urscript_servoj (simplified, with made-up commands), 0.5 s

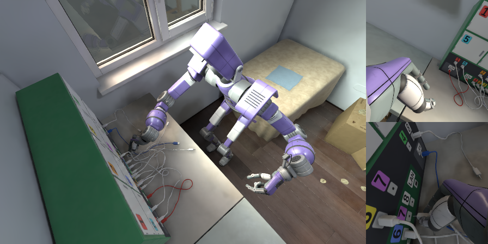R joints 85 19 -49 79 6 -93 157, 709 -166 46, 77 18 -61, -10 -92 -39, 1, tips 17 35 124, 16 58 125, 7 44 64, -10 43 57. L joints -4 37 66 126 95 -68 38, 359 402 163, 42 -73 -54, -86 -50 0, 12, tips 15 -27 124, 15 -66 126, 7 -43 74, -10 -40 66. Torso joints 343. Base. Camera 674 400 1006, -30 -45 -84, -76 64 -7
right: servoj([1.4854, 0.3273, -0.8607, 1.3820, 0.1120, -1.6172, 2.7324])
right: rq_move(252)
right: set_thumb([0.017, 0.035, 0.124])
right: set_index([0.016, 0.058, 0.125])
right: set_middle([0.007, 0.044, 0.064])
right: set_ring([-0.010, 0.043, 0.057])
left: servoj([-0.0659, 0.6371, 1.1591, 2.1981, 1.6576, -1.1820, 0.6555])
left: rq_move(222)
left: set_thumb([0.015, -0.027, 0.124])
left: set_index([0.015, -0.066, 0.126])
left: set_middle([0.007, -0.043, 0.074])
left: set_ring([-0.010, -0.040, 0.066])
set_torso([0.343])
set_base([0.000, 0.000, 0.0000])

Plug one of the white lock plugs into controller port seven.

right: servoj([1.5016, 0.3111, -0.8639, 1.3334, 0.1095, -1.5915, 2.7139])
right: rq_move(254)
right: set_thumb([0.017, 0.041, 0.122])
right: set_index([0.017, 0.052, 0.123])
right: set_middle([0.007, 0.044, 0.065])
left: rq_move(221)
left: set_thumb([0.015, -0.027, 0.125])
left: set_middle([0.007, -0.044, 0.074])
set_base([0.000, 0.000, -0.0001])
